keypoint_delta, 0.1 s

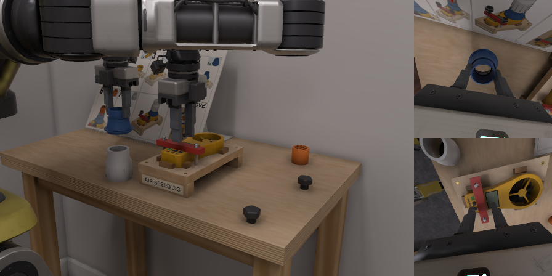R -47 259 861, 0 100 0, 54 0 84, 36. L -232 269 1090, 0 100 0, 84 0 -55, 49. Base. Camera 369, 0 30 95, 100 -1 0

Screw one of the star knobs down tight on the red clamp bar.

R546483495506500496495500503 L500500500492499505509499495
